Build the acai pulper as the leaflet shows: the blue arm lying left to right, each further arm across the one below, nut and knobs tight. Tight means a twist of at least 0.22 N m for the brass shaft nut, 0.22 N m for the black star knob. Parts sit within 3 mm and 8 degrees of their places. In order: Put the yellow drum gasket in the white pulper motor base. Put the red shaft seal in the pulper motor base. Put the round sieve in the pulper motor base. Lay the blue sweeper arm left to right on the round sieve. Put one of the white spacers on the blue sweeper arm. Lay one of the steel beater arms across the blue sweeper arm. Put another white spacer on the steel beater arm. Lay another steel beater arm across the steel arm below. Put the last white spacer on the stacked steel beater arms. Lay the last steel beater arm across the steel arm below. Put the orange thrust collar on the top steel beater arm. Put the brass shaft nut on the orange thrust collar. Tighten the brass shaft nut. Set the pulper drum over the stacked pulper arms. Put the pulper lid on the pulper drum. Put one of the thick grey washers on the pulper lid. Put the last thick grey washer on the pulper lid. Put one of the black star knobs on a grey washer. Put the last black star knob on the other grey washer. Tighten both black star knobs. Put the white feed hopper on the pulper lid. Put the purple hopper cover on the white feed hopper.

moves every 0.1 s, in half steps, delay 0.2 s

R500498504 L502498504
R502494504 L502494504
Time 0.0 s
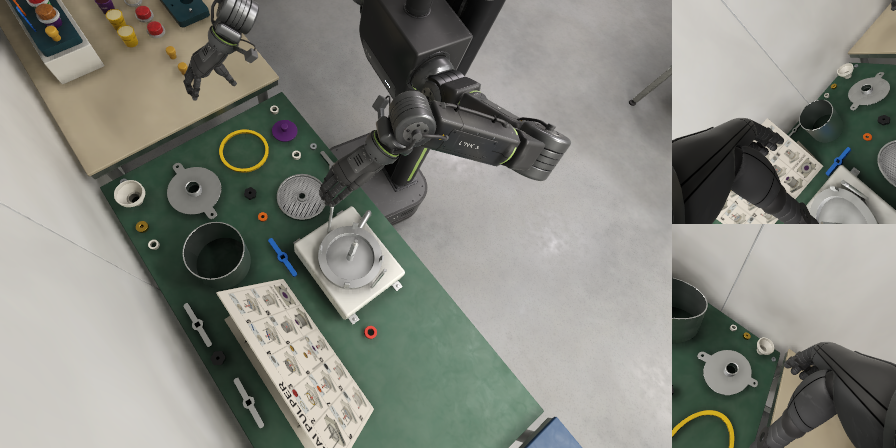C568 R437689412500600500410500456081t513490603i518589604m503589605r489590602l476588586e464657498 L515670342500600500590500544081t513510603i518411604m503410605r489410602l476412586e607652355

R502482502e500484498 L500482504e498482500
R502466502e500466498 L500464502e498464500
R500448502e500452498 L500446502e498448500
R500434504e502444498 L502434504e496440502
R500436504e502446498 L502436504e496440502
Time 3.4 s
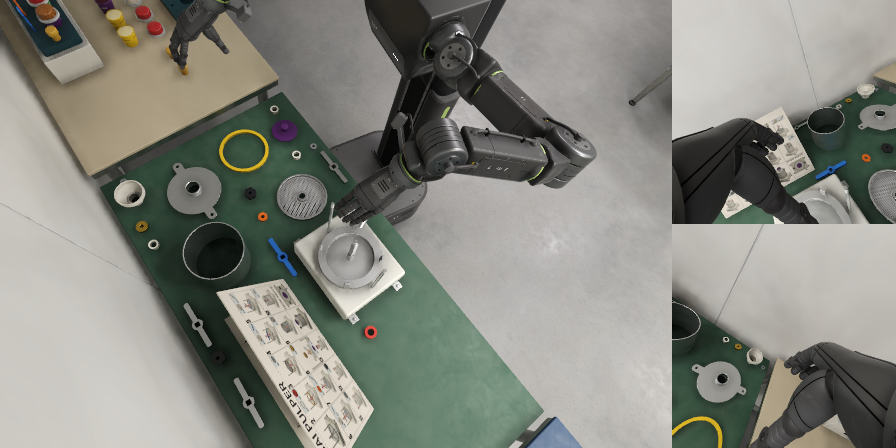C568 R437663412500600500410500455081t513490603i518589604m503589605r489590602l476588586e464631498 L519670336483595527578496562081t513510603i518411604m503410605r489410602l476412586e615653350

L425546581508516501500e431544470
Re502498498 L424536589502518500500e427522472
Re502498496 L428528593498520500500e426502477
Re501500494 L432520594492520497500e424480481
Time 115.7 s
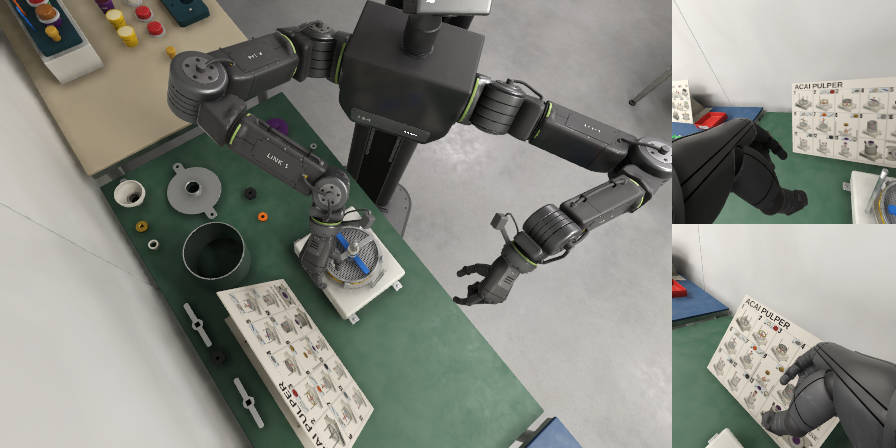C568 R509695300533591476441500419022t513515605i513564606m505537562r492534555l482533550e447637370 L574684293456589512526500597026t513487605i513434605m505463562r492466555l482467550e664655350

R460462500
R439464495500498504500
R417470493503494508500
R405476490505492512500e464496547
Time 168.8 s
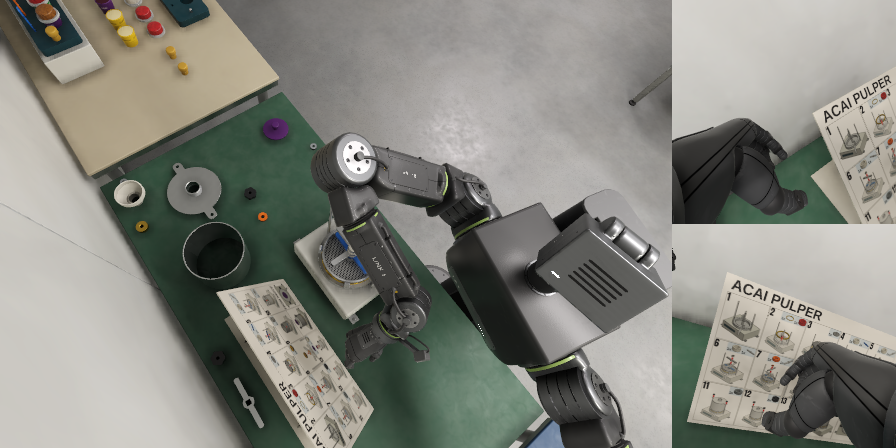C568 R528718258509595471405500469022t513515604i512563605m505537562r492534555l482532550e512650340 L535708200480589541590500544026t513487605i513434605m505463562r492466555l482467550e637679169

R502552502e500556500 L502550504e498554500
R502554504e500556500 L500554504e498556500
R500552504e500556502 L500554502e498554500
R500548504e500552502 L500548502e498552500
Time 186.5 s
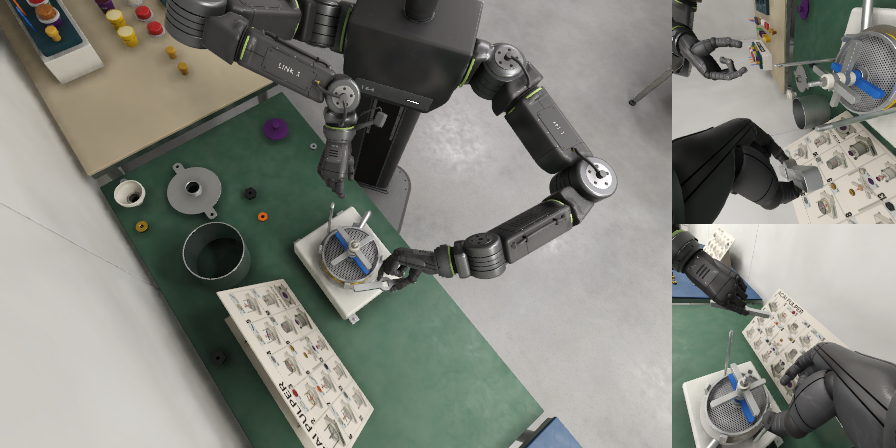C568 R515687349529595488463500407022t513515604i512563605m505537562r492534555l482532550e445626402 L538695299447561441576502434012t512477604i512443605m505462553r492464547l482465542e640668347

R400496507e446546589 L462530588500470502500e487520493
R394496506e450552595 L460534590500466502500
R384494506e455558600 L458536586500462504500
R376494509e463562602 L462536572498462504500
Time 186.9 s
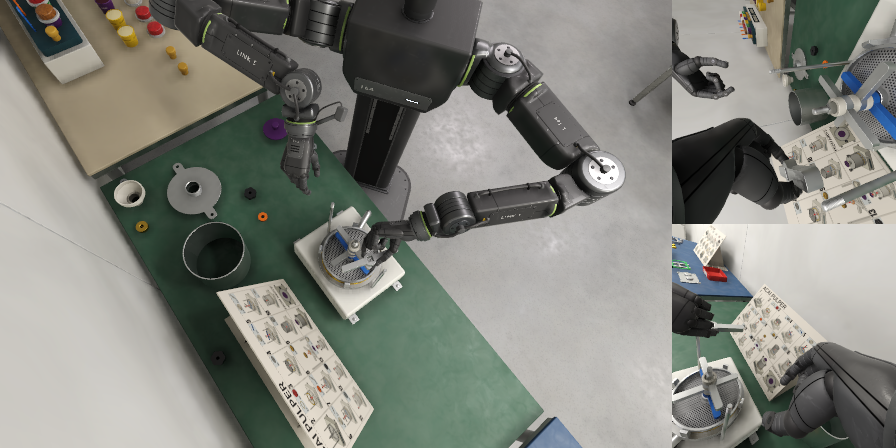C568 R496686350529595488463500407022t513515604i512563605m505537562r492534555l482532550e432633419 L532702314460561431587501451012t512477604i512443605m505462553r492464547l482465542e641663347

R376494509 L471532555498468504500
R388494508 L485522533498480504500
R410494506 L495510514500490502500
R448496505
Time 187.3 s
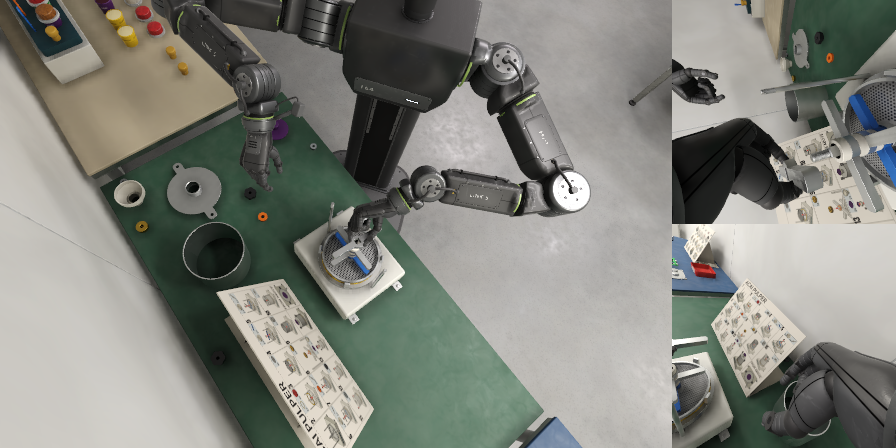C568 R475685351529595488463500407022t513515604i512563605m505537562r492534555l482532550e425643437 L526708326474561425595502470012t512477604i512443605m505462553r492464547l482465542e634679345

R478498502
hold
L502498502
hold
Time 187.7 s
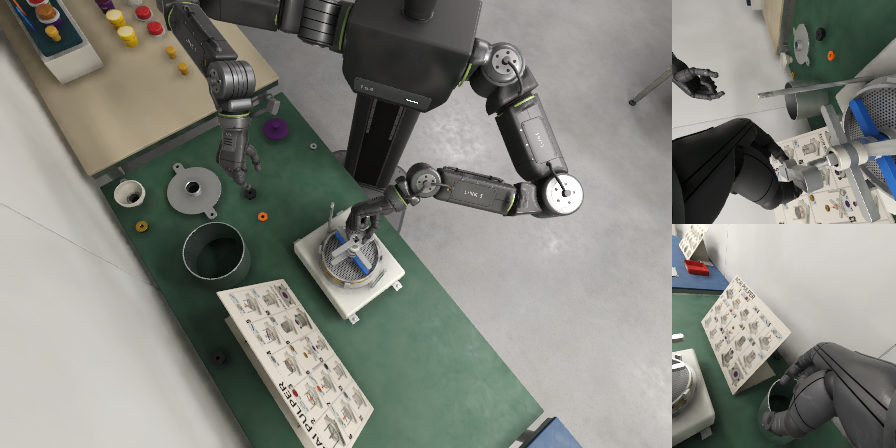C568 R466684351529595488463500407022t513515604i512563605m505537562r492534555l482532550e424649444 L526709327476561424596503472012t512477604i512443605m505462553r492464547l482465542e632682345

hold
R502498504500498500500
L502500504
L505506508498498500500
L507516511498496500500
L507528509
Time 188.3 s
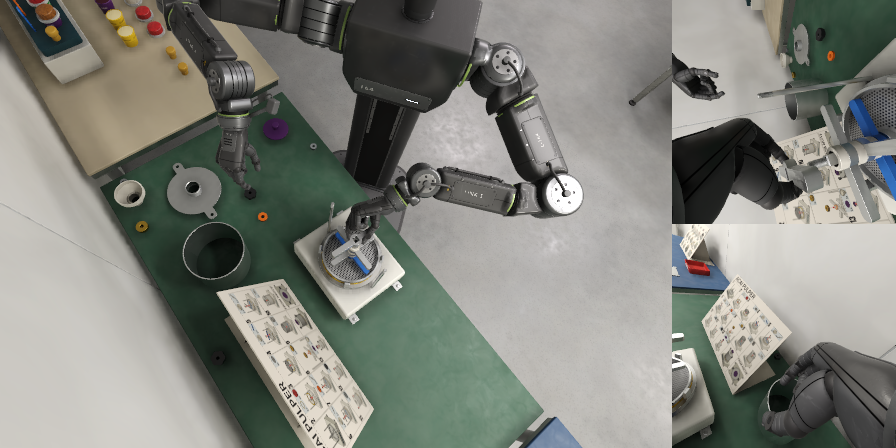C568 R466684352529595489464500407022t513515604i512563605m505537562r492534555l482532550e424649444 L526709327476560424596503472012t512477604i512443605m505462553r492464547l482465542e632682345

L505536508
L502540504
L502540502
L502536502
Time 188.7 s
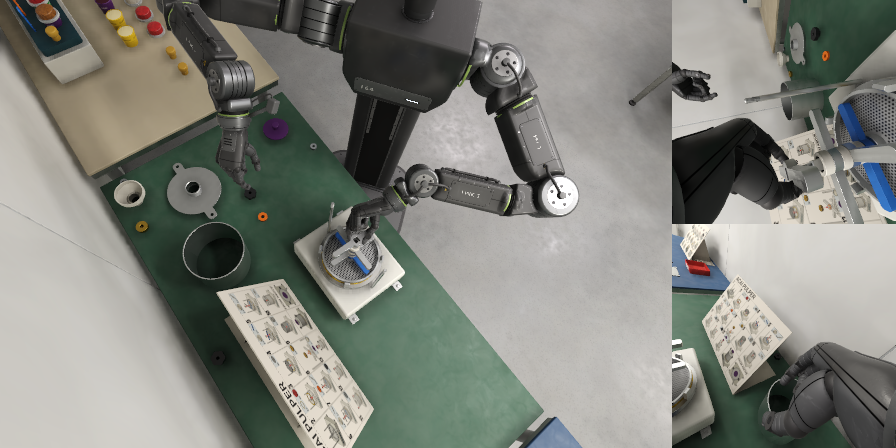C568 R466684352529595489464500407022t513515604i512563605m505537562r492534555l482532550e424649444 L526715328477560423596503474012t512477604i512443605m505462553r492464547l482465542e632686347

L502528504
L502516504
hold
hold
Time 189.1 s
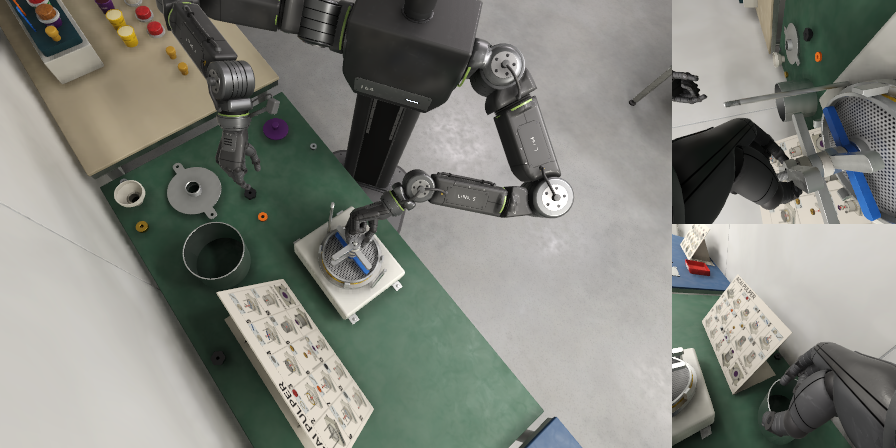C568 R466684352529595489464500407022t513515604i512563605m505537562r492534555l482532550e424649444 L526720328477560423596503474012t512477604i512443605m505462553r492464547l482465542e632690348

R500502504 Lt500483495i503518494
R499512508500502502500 L500500502t500492498i501509498
R497544512500502504500 Lt501500500i500499500
R497580516502502504500 L500496500502498500500t500501500
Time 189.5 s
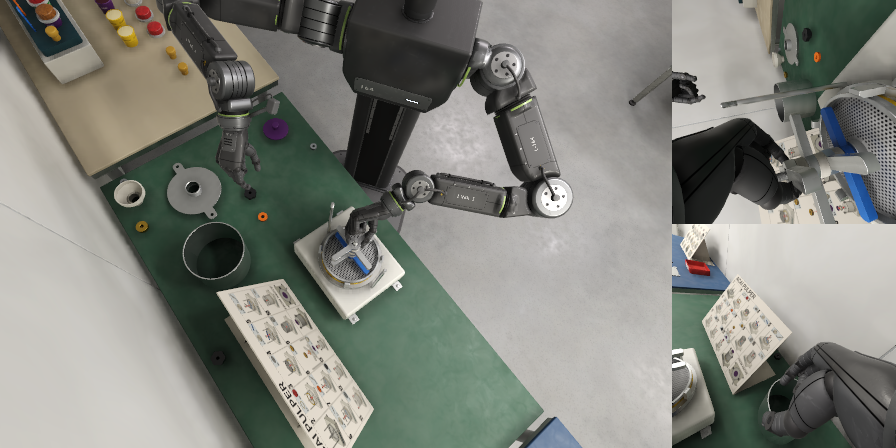C568 R465685352529595489464500407022t513515604i512563605m505537562r492534555l482532550e424649445 L526721328477560423596503474012t511478604i512443605m505462553r492464547l482465542e632690348

R498608518502502504500 L500476500508496499500t500501500i500498500
R496620520502502504500 L500450498516492501500t500502500i500498500
R496624520501502506500 L504418498528488499500t500504500i500496500
R496624520 L510396497536482499500t501505500i500496500m500501504r500502502l500500502
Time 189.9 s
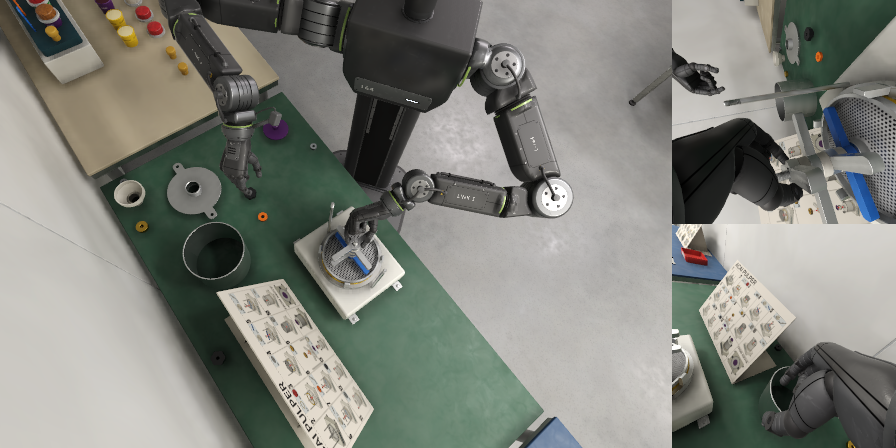C568 R465698354527596489463500407022t513515604i512563605m505537562r492534555l482532550e423653446 L526719328478562425597503475015t511480604i512441605m505462553r492464547l482465542e632689348

R498626520503500506500e497534490 L526386496540480498500m500500505r500501502l500501503e492448483
R498626520503500506500e499536484 L545390490542480498500m500500505r500502506l500502505e523414492
R498626520503502506500e500536476 L571406484542480498500m500500505r500500504l500501503
R498624520 L590424478542480498500m500500504r500501503
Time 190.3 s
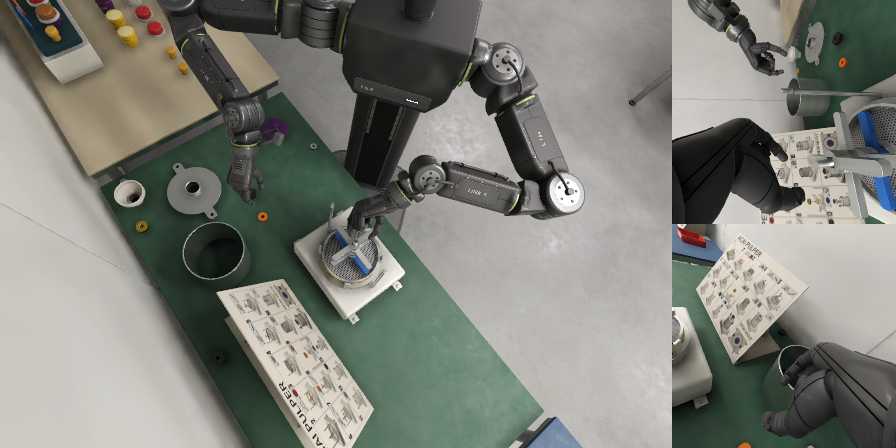C568 R463723357523597491462500407022t513515604i512563605m505537562r492534555l482532550e423661445 L530701327487578439599507488022t512484604i512437605m505463557r492465550l482466545e632677344

R498624520500502504500 L606446474544478498500m500501504r500500502l501500501
R498620518501502506500 L614462472544478498500l501500501
R497604514 L618470469544478498500r500500502
R499584510500502504500 L618476469544480498500l500500501
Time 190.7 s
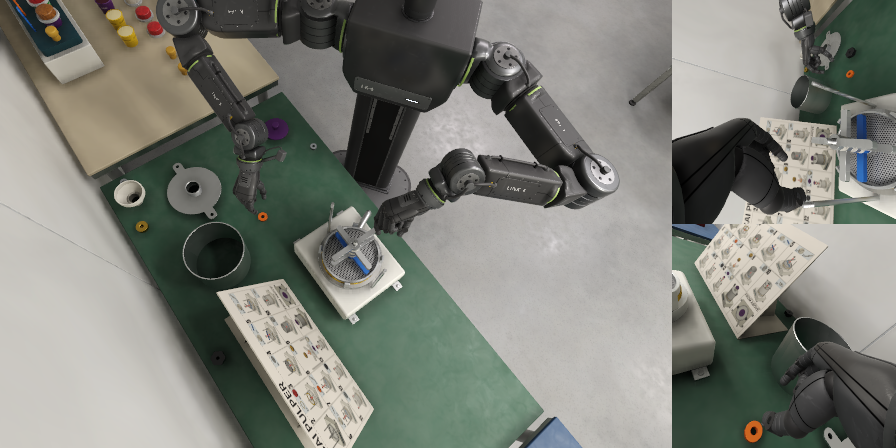C568 R462745360521597491461500408022t513515604i512563605m505537562r492534555l482532550e423667440 L546690324494591459600507502022t512484604i512437605m505464562r492466553l482467548e644666349

R499552506 L620478469544480498500l500500501
L618478469542480498500r500500501l500500501
L612480472540480496500l500500501
L598484477534482497500l500500501
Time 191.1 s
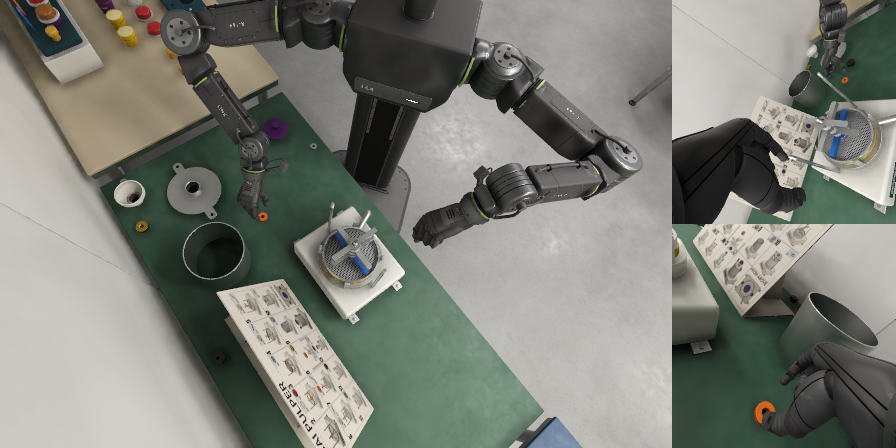C568 R462756361519598491460500408022t513515604i512563605m505537562r492534555l482532550e423671436 L566687319498599484599505515022t512484604i512437605m505464562r492466555l482467549e655663358

L567488484524488498500
L535494493
hold
hold
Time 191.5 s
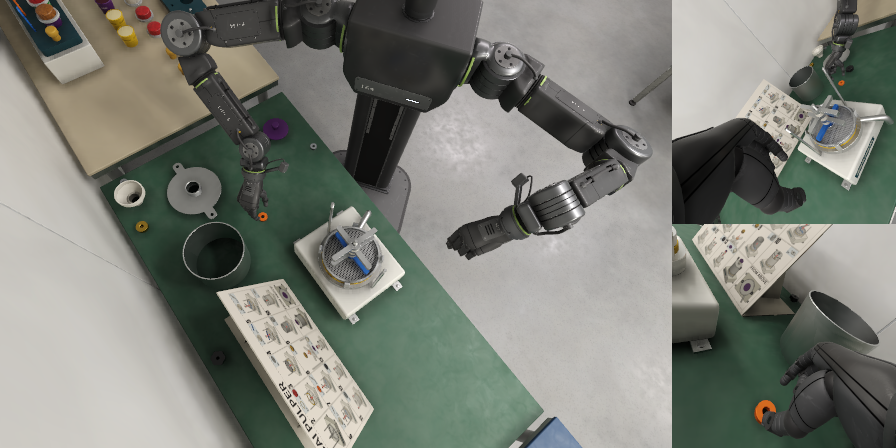C568 R462756361519598491460499408022t513515604i512563605m505537562r492534555l482532550e423671436 L579684316499600499597501523022t512485604i512437605m505464562r492466555l482467550e659663362

hold
R498510502
R498520504
R496532504
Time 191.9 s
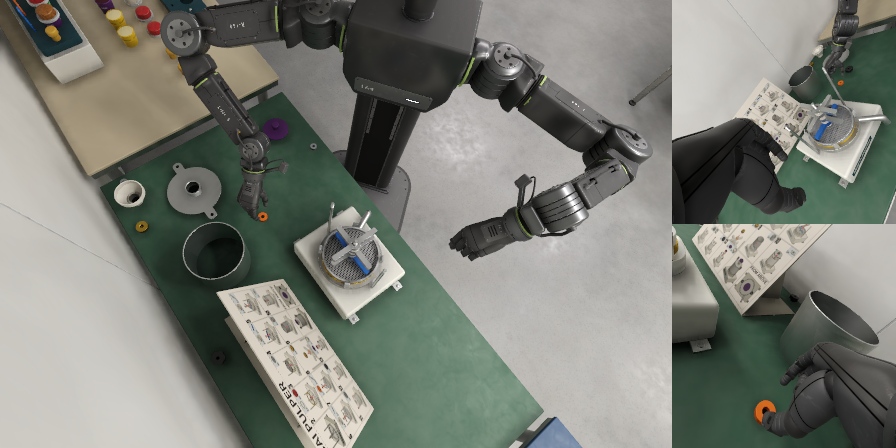C568 R462756361519598491460499408022t513515604i512563605m505537562r492534555l482532550e424671435 L579684316500600500597500523022t512485604i512437605m505464562r492466555l482467550e659662362

R496536504
R496538502
R498536502
R500530502
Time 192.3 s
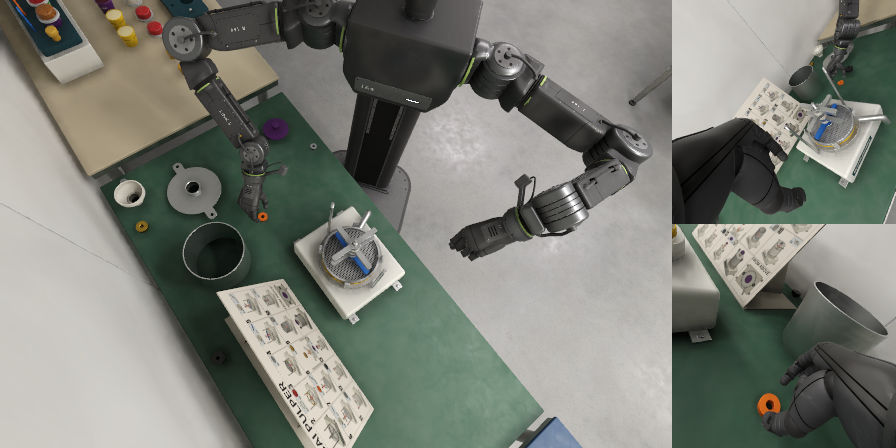C568 R461762362519598491460500408022t513515604i512563605m505537562r492534555l482532550e424673434 L579684316500600500597500523022t512485604i512437605m505464562r492466555l482467550e659663362

R500524502
hold
hold
R500504502
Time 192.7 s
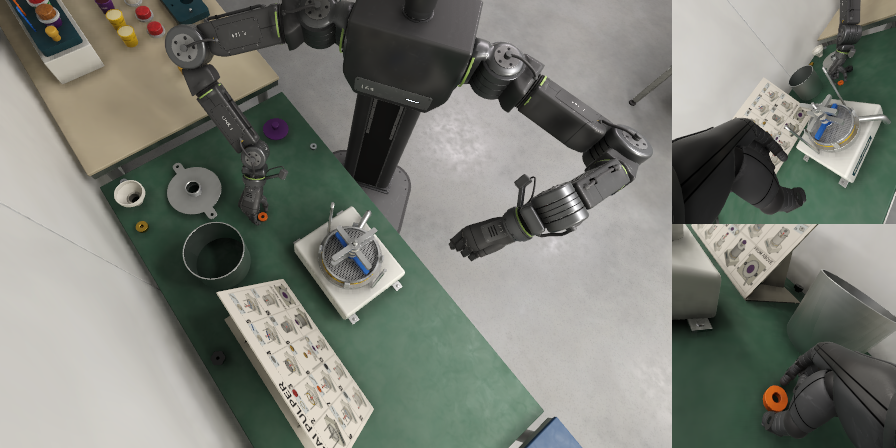C568 R461767362519598491460499408022t513515604i512563605m505537562r492534555l482532550e425676432 L579684316500600500597500523022t512485604i512437605m505464562r492466555l482467550e659662362

L500500500
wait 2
Rt500504500i500496500
hold
Ri500496500
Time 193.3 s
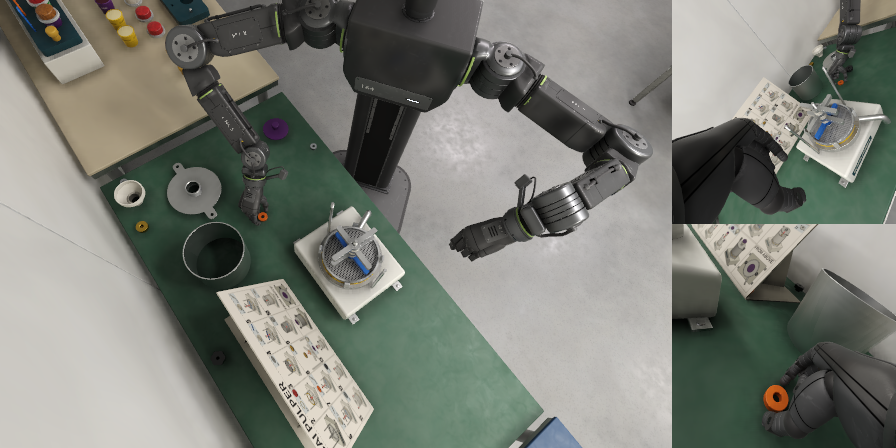C568 R461767362519598492460500408022t513516604i513562605m505537562r492534555l482532550e425676432 L579684316500600500597500523022t512485604i512437605m505464562r492466555l482467550e659663362

Rt500505500i500495500
hold
Ri500495500
Rt500505500i500495500
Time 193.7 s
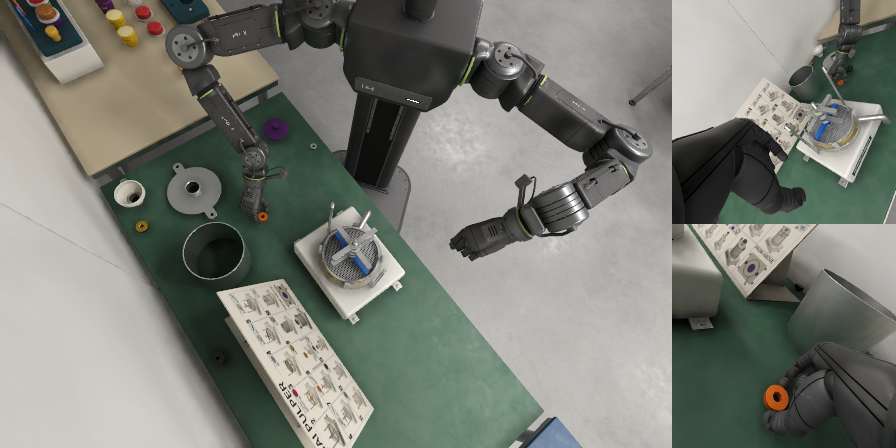C568 R461767362519598492460500408018t512516604i513558605m505537562r492534555l482532550e425676432 L580684316500600500597500523022t512485604i512437605m505464562r492466555l482467550e659663362

Rt500506500i500495500
R502492498i500495500
R504472496t500505499i500497499
R513444483t501509498i502492497m500500498r500500499l500501499
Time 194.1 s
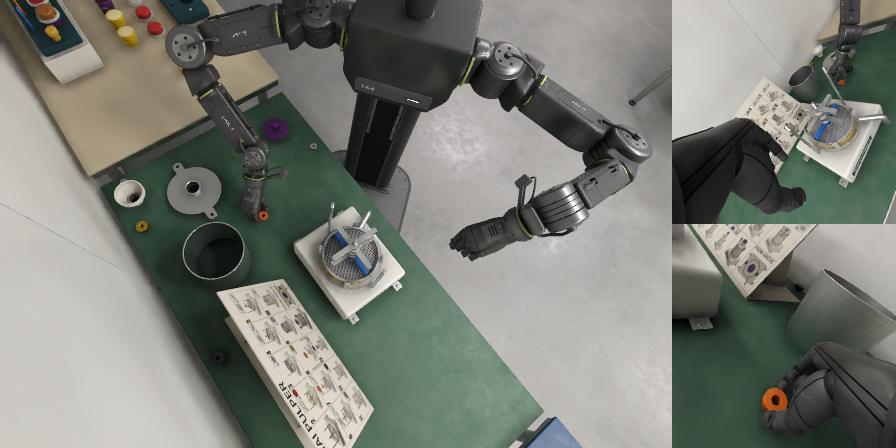C568 R461767362519598492460500408015t512518605i513554606m505537562r492534555l482532550e425676432 L579684316500600500597500523022t512485604i512437605m505464562r492466555l482467550e659663362

R527420463t501510497i502490496m500500497r500500497l501500498e496466482
R543410444t501506499i501494498
R554410427t500507499m500500497l501500498
R561414416t501508498i501493498m500500497r500500498l500500498
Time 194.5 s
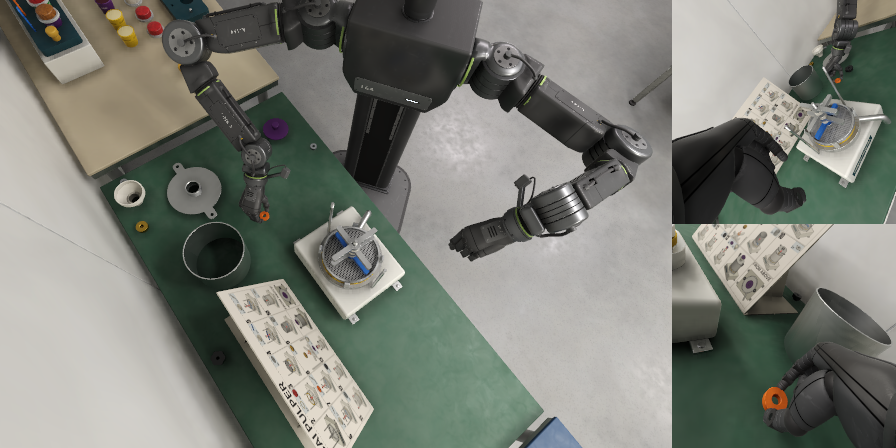C568 R464757358519598491460499408014t513519604i513553605m505537560r492534553l482533548e424673432 L579684316500600500597500523022t512485604i512437605m505464562r492466555l482467550e659663362

R564416412t500510498i501491498r500500498
R569416416t500511498i501490497m500500497r500500498l500500498e530464405
R573416421t501512497i502488496r500500498
R580416431t501513497i502487496m500500498r500500498l500501498
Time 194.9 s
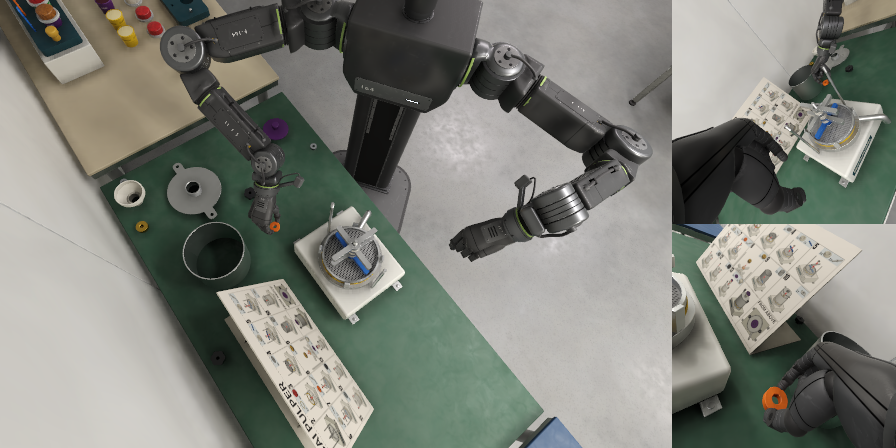C568 R476741341519598491460500408014t513519604i513553605m505537557r492534551l482533546e427667416 L579684316500600500597500523022t512485604i512437605m505464562r492466555l482467550e659663362

R589416442m500500498r500500498
R597416457m500500498r500501498e551462417
R604418471m500501498l500501499e551458423
R607420480e559456424 Le498496500
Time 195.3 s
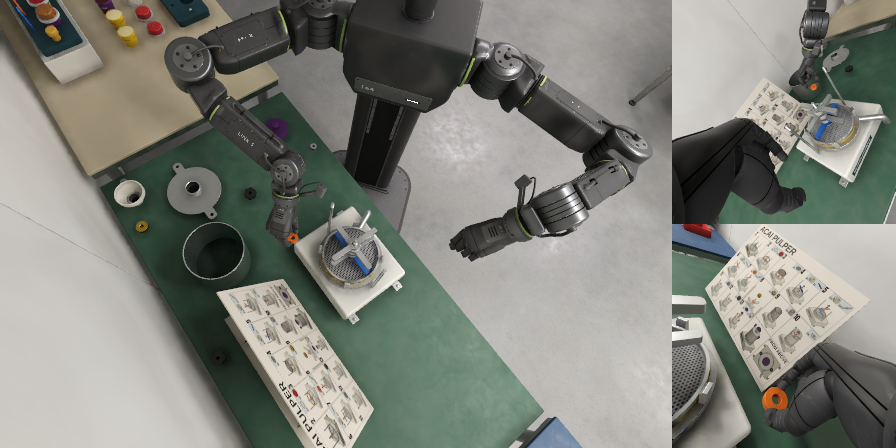C568 R488729331519598491460500408013t513519604i513553605m505537554r492534549l482534544e432662405 L579684316500600500597500523022t512485604i512437605m505464562r492466555l482467550e659663362

R611420488e564452428
R614424492500498500500e578430429
R614428496r500501499l500501499e592410433
R602448497e593408445
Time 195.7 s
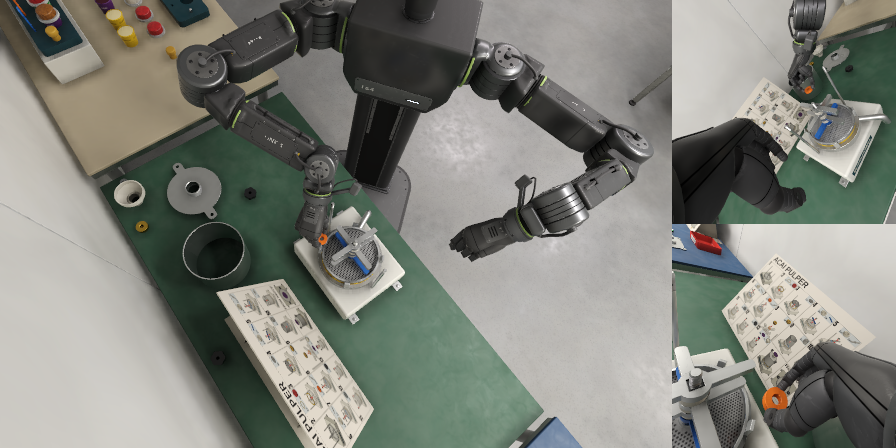C568 R509713327519598491460500408014t513519604i513553605m505538553r492535548l482534543e445652388 L579684316500600500597500523022t512485604i512437605m505464562r492466555l482467550e659662362

R582480499e582438456
R554502499
R526508500
Rt501509498i501491497
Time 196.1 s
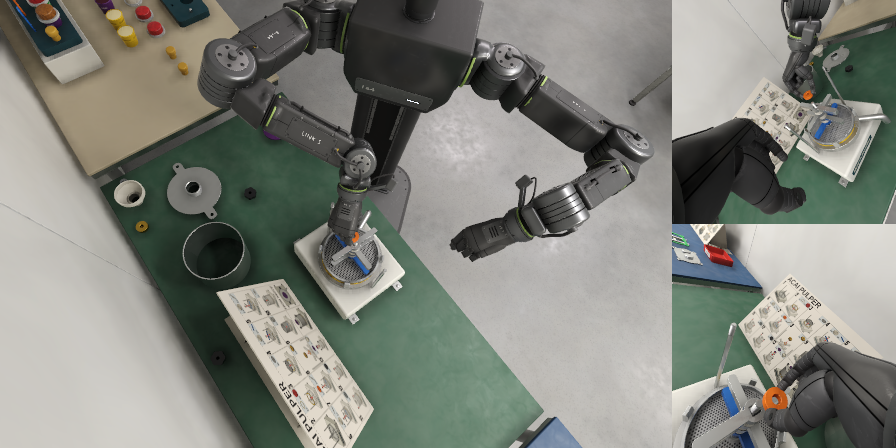C568 R525708327519598492461500408014t513519604i513553605m505538553r492536547l482535542e460640380 L580685316500600500597500523022t512485604i512437605m505464562r492466555l482467550e659662362

Rt501505499i501495498l500500501
Rm500500501r499500501l501499501
R500500504t500506499m500499502l501499502
Rr500500502
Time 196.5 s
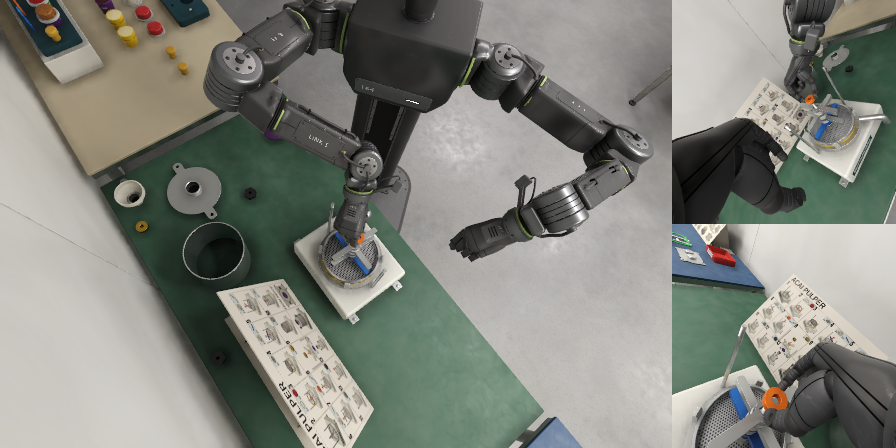C568 R526708326519598492461500408015t513518604i513553605m505538553r492536547l482535543e461640379 L579684316500600500597500523022t512485604i512437605m505464562r492466555l482467550e659662362

R496510500
R494522499
R494534499
R496538500
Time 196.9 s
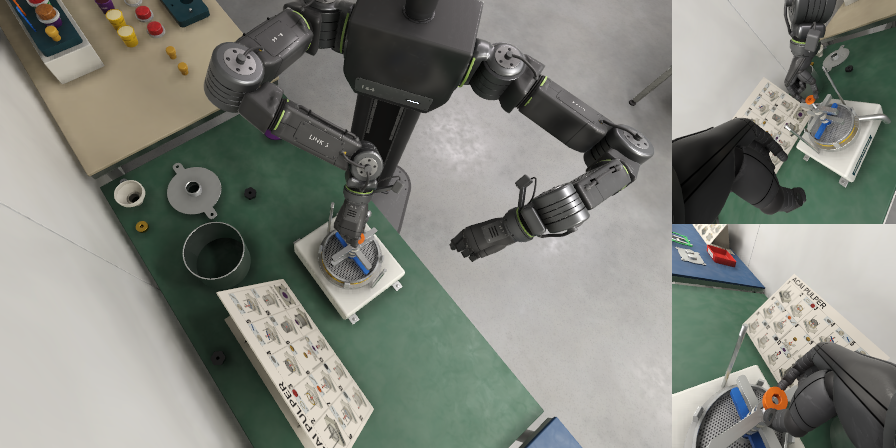C568 R526709326519598492461500408014t513518604i513553605m505537555r492536549l482534544e461640379 L580685316500600500597500523022t512485604i512437605m505464562r492466555l482467550e659662362

R498536502
R498530504
hold
R498508502
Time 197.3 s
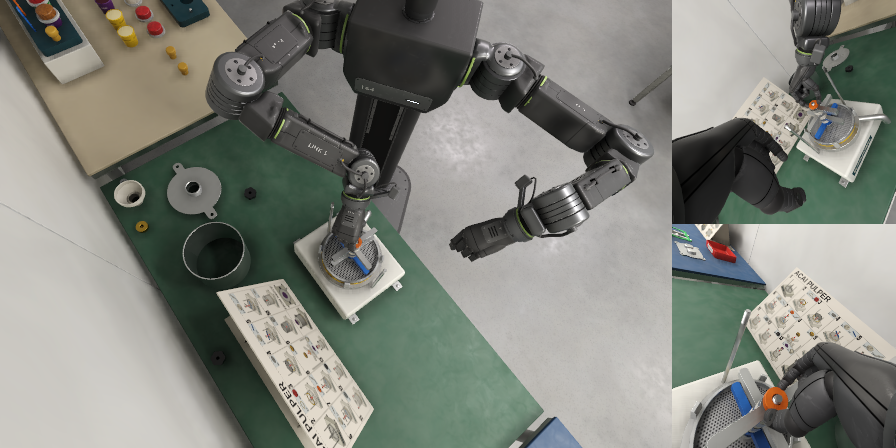C568 R526716326519598492461500408014t512518604i513553605m505537555r492536549l482534544e461644378 L580685316500600500597500523022t512485604i512437605m505464562r492466555l482467550e659662362

hold
hold
Rt501505499i500495499
Rt500502500i500498500
Rt500499500i500501500
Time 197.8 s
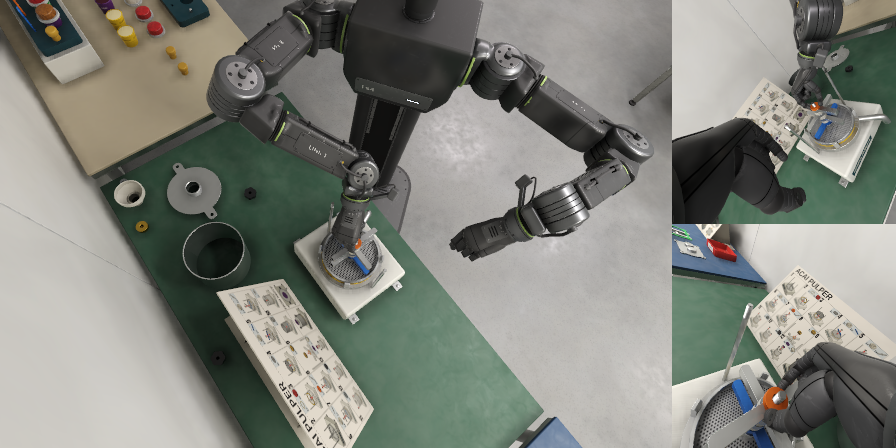C568 R526717326519598492461500408014t512519604i513553605m505537555r492536549l482534544e461646377 L580684316500600500597500523022t512485604i512437605m505464562r492466555l482467550e659662363

Rt500498500
Rt500498500i500502500
Rt500497500i500503500
Rt500494500i500508500m500500501r500500501l500500501
